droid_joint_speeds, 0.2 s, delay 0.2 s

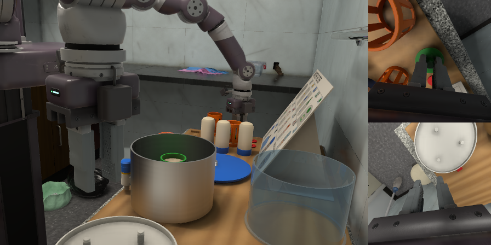R joints 28 34 20 91 0 34 -5, 434 -387 203, 0 0 -100, 39 92 0, 28. L joints 29 72 17 53 0 38 -74, 504 433 37, 0 0 -100, 71 70 0, 16. Torso joints 803. Base. Camera 636 -704 375, -28 92 -27, 95 30 4

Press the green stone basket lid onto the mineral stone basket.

[0.00, 0.00, 0.00, 0.00, 0.00, 0.00, 0.00, 0.70, -0.07, -0.66, 0.09, 0.47, 0.00, 0.10, 0.07, 0.92, 0.000, 0.000, 0.000, 0.00]
